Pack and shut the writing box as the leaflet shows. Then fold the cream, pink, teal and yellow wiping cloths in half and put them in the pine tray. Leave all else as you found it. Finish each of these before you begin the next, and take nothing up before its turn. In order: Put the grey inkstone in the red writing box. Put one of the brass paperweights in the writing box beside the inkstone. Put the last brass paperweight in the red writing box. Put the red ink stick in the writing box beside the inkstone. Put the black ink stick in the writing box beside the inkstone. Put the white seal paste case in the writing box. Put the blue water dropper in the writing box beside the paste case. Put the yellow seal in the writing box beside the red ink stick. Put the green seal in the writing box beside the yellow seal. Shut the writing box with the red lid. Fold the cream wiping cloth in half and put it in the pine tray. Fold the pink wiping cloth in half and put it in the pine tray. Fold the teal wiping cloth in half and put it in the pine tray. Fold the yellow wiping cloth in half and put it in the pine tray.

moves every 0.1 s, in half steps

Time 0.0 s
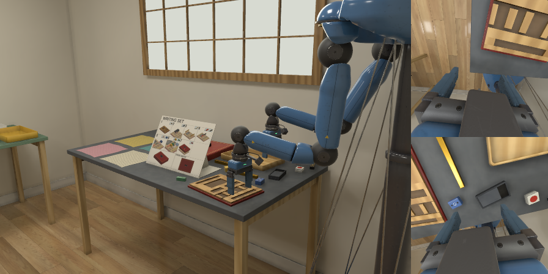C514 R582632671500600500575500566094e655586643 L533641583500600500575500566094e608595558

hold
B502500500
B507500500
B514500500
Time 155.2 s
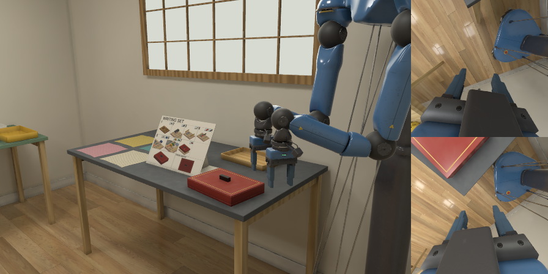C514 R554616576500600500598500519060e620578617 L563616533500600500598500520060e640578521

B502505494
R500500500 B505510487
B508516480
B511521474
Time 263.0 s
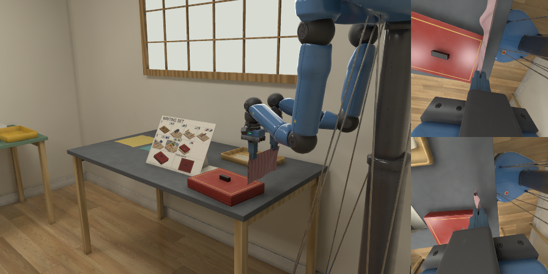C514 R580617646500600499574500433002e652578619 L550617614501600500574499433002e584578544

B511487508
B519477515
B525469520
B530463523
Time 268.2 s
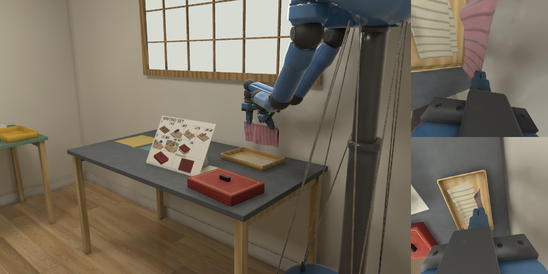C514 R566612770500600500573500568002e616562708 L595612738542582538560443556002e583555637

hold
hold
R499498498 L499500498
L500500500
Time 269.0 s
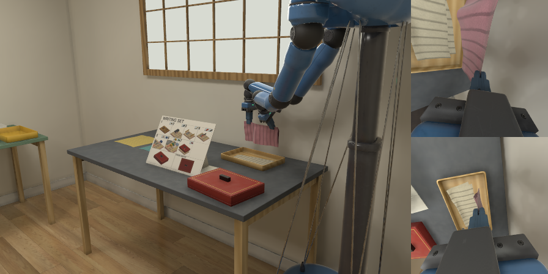C514 R566613771500600500572500569002e616562709 L596613739541582539560443557002e583555638

R500538500e498536501 L499538498e499538498
R500548500e500542500 L500548500e499542498
R500552500e500542500 L500552500e500542500
R500546500e500540500 L500546500e500542500
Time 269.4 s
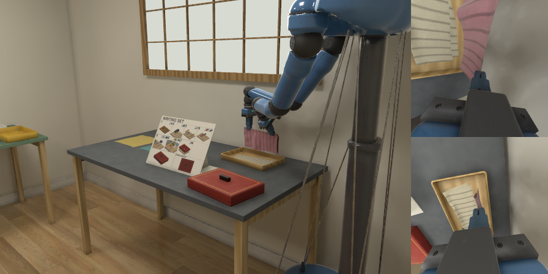C514 R566623771500600500572500569002e616571709 L596623739541582539559443557002e583564638

R500540500e500540500 L500540500e499542498
R499530498e498540501 L500530500e501544497
R499514498e498528501 L500514500e501532497
hold
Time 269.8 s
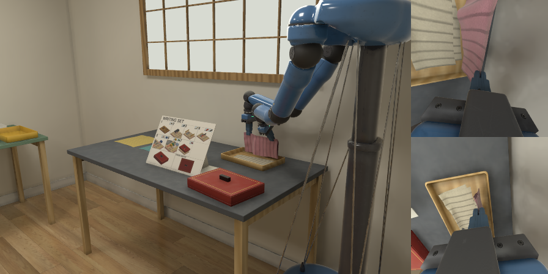C514 R566630771500600500572500569002e616579709 L596630739541582539560443556002e583572637

hold
R502500499
hold
hold
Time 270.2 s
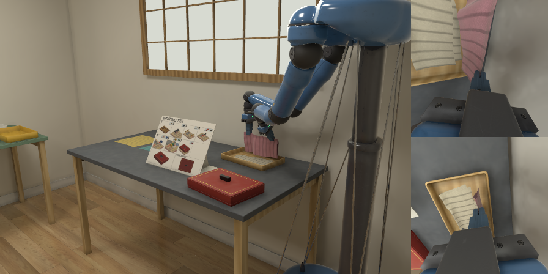C514 R566629771500600500572500569002e616579709 L596629739541582539560443557002e583572638

R497504497 L498502496
R493506494499498498500 L495506494500498500500
R490512492 L490512489498498501500
R485516487500500500500 L484518485497500503500
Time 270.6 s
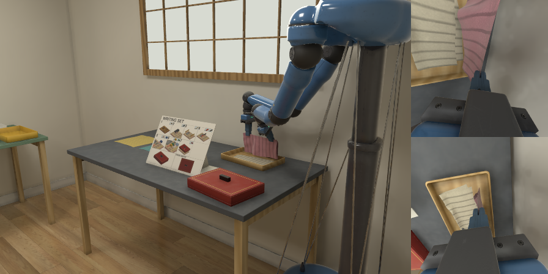C514 R565630770500600500572500569002e615579709 L595630739541582539559443557002e583573637

R481520482 L481522482497500503500
R478524481 L480524481497500503500
R477526480 L478524481495500504500
R478524481 L478526481495500504500
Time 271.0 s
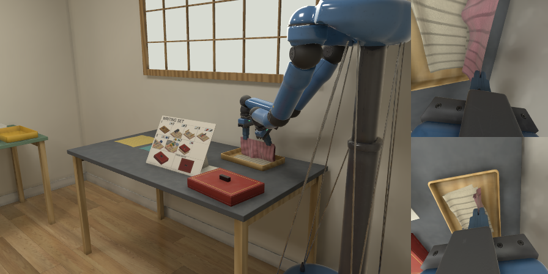C514 R560636766500600500572500569002e614579707 L590636734538585537561447559002e581575635

R480524481 L477526480495500504500
R478526481 L479526479495500504500
R478526481 L480526481495500504500
R480524481 L478526481497500503500
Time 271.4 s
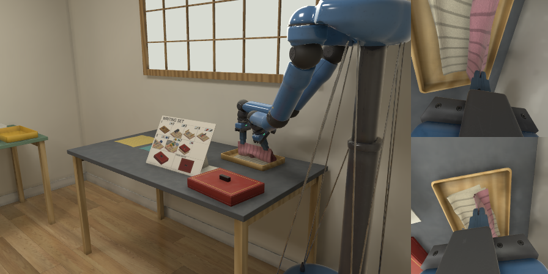C514 R555642762501600500572500569002e611579706 L585642730536587534563451560002e580576633

R480524481 L478524481497500503500
R478526481 L480526481495500504500
R478526481 L480526481495500504500
R480526481 L480526481495500504500
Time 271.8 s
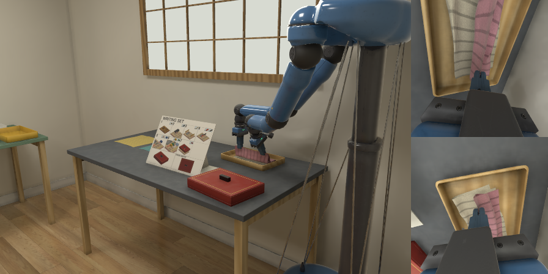C514 R550648757501600500572500569002e609578704 L580648726533589532564454561002e579577632

R480526481 L480526481495500504500
R478524481 L480526481497500503500
R482522484 L482524484497500503500
R484520485 L484520485
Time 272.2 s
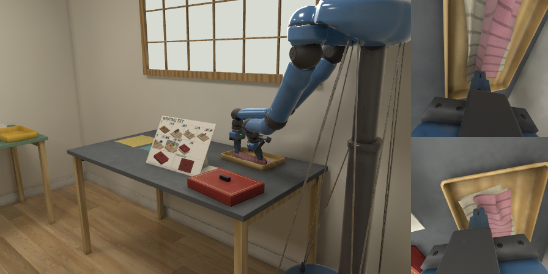C514 R546654753501600500572500569002e606576704 L576654722531591529566458563002e578577631

R489514490 L489512490499500503500
R493506494 L495508494
R498502496
L499500498
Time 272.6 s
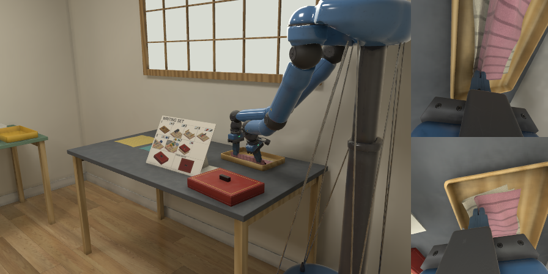C514 R544656752500600500572500569002e604575704 L574656720530591529566459563002e577578630

R500500500
L500500500
hold
hold
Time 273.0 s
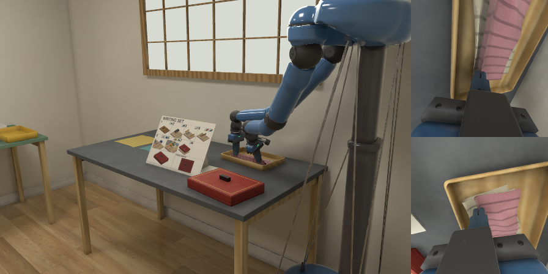C514 R544656752500600500572500569002e604575704 L574656720530591529566459563002e577578630

R499500498 L499498498497500499500
R497500497 L497498497
R493500494 L493500494
R492500493 L492502493
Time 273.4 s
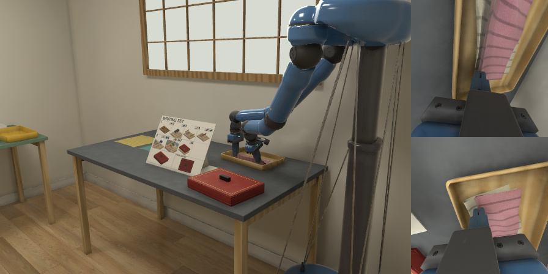C514 R543656751500600500572500569002e604575704 L573656720530591528566459563002e577577630

R493500494 L492502493
R494500496 L494500496
hold
L500498500
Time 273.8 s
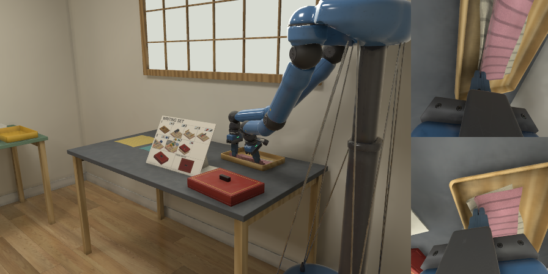C514 R542656750500600500572500569002e603574704 L572656719530591528566459563002e576578630

hold
hold
R500498500500502500526 L502500499500500500526
hold
hold
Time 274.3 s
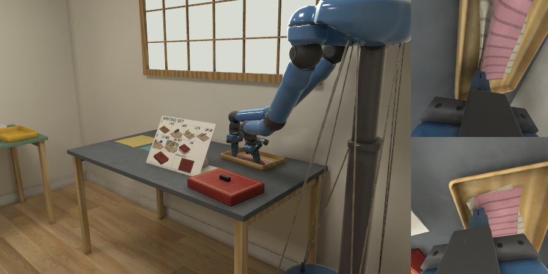C514 R542656750500600500573500569002e603574704 L572656719530591528566459563002e576578629

hold
hold
hold
hold
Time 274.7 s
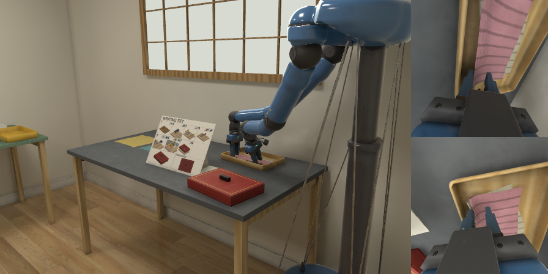C514 R542656750500600500573500569028e603574704 L572656719530591528566459563028e576578629

hold
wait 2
R502492499500498500500 L500488500501500502500
R501478497 L499476498
R499458498 L499460498
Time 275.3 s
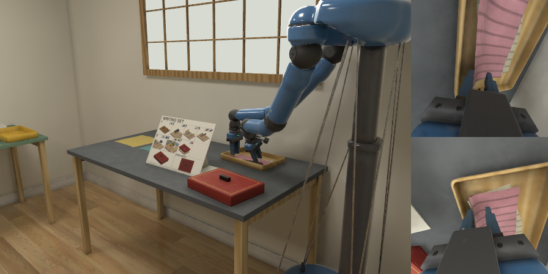C514 R542653750500600500572500569028e603575703 L572652719529591528566459563028e577579628

R500442496500502500500 L497444495
R503438488500508500500 L493436481500506500500
R506442480500514500517 L490442465498516501517
R510460469500522500500 L485460449495524504500
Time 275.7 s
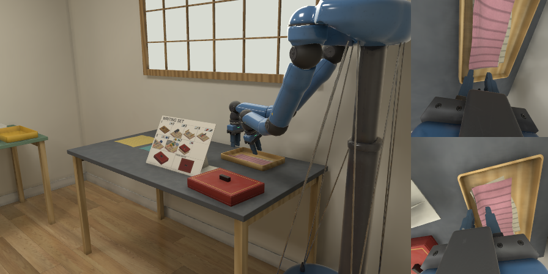C514 R543640747500600500577500563028e607579700 L570639713530592525571461558028e577582623

R514480463500528500500 L481480436494528507500
R516492458500530500500 L480490432494530507500
R517494457498530501500 L478494433494530507500
R519494456497530499500 L477496436495530509500
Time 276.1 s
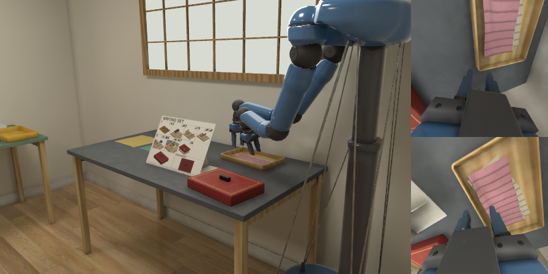C514 R546638739499600500588500547045e612584694 L566637700530594516583466544031e577586616

R518496454499530498500 L478496438495530509500
R518496454500530500500 L477498436495530509500
R520496453500528500500 L476498438496530511500
R519498451500528500500 L475496441496530511500
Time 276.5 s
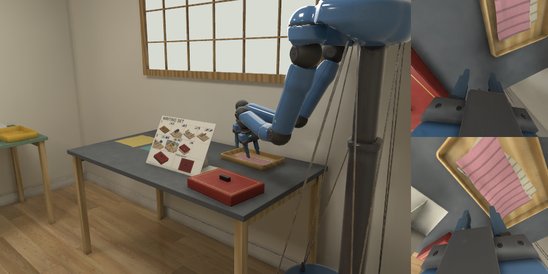C514 R551637728500600500597500523045e618588687 L560637685524597506594475522045e578589609

R521498451500530500500 L476496443496530511500
R520496449500530500500 L476496443498530510500
R520496447499530498500 L477496445498530510500
R519496445497530499500 L477496445498528510500
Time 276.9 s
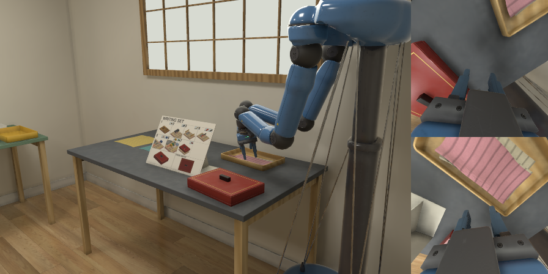C514 R555636716500600500600500500045e624592681 L555636673518598500598482500045e579592603

R520496447498530501500 L476496447500528509500
R521498444500528500500 L474498448500530509500
R520498442500528500500 L477498449501530511500
R521496442500530500500 L477496451502530510500
